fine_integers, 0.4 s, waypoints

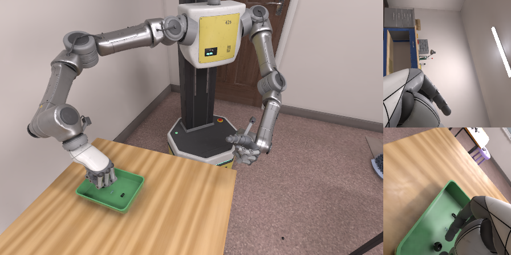R 557 -664 730, 4 -27 -96, 68 71 -17, 8, tips 17 33 122, 18 68 124, 7 47 80, -11 43 71. L 695 -265 871, 6 -79 62, -100 -7 0, 13, tips 15 -30 134, 16 -71 135, 7 -47 81, -11 -44 72. Camera 1016 -536 1273, -70 30 -64, 40 92 -1
55735,-66437,73014,10857,27799,-3576,840,1677,3301,12231,1838,6828,12374,678,4694,8005,-1068,4340,7134,69522,-26464,87054,7407,-6890,15155,1293,1517,-3005,13434,1622,-7111,13529,696,-4725,8074,-1079,-4359,7160

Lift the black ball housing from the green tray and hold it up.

55833,-66232,70491,10856,27794,-3579,800,1703,3324,12270,1832,6820,12375,672,4668,8038,-1067,4344,7180,69509,-26451,87063,7406,-6888,15156,1273,1498,-2991,13434,1592,-7165,13534,689,-4715,8072,-1011,-4314,7111
